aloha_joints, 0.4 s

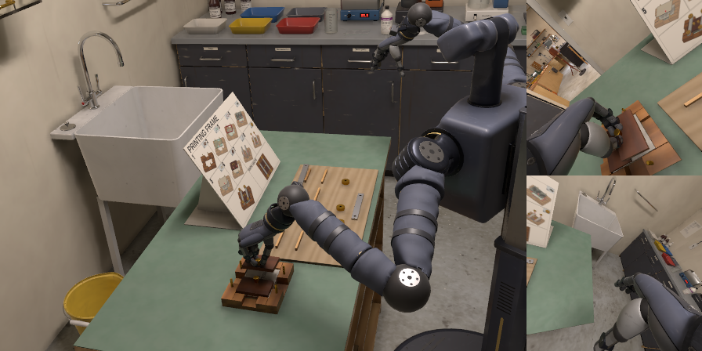R joints 97 54 -63 107 -106 97 -131, 537 -246 293, 0 0 -100, 100 0 0, 96, tips 15 -12 123, 21 106 124, 4 106 125, -13 107 122, -28 104 102. L joints 122 130 -109 128 59 -76 31, 301 556 84, 1 0 -100, -84 -54 -1, 5, tips 14 -35 124, 24 -55 126, 6 -54 125, -10 -43 57, -21 -41 52. Torso joints 657. Base. Camera -607 1228 966, 68 -54 -50, -65 -75 -8
[2.138, 2.268, -1.895, 2.236, 1.023, -1.323, 0.548, 0.05, 0.014, -0.035, 0.124, 0.024, -0.055, 0.126, 0.006, -0.054, 0.125, -0.010, -0.043, 0.057, -0.021, -0.041, 0.052, 1.688, 0.935, -1.097, 1.874, -1.852, 1.692, -2.294, 1.00, 0.015, -0.012, 0.123, 0.021, 0.106, 0.124, 0.004, 0.106, 0.125, -0.013, 0.107, 0.122, -0.028, 0.104, 0.102, 0.657, 0.000, 0.000, 0.000]

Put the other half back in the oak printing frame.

[2.127, 2.278, -1.966, 2.241, 0.942, -1.282, 0.623, 0.00, 0.016, -0.042, 0.122, 0.022, -0.048, 0.123, 0.006, -0.053, 0.125, -0.010, -0.043, 0.057, -0.022, -0.042, 0.051, 1.688, 0.936, -1.097, 1.874, -1.852, 1.692, -2.294, 1.00, 0.015, -0.012, 0.123, 0.021, 0.106, 0.124, 0.004, 0.106, 0.125, -0.013, 0.107, 0.122, -0.028, 0.104, 0.102, 0.657, 0.000, 0.000, 0.000]
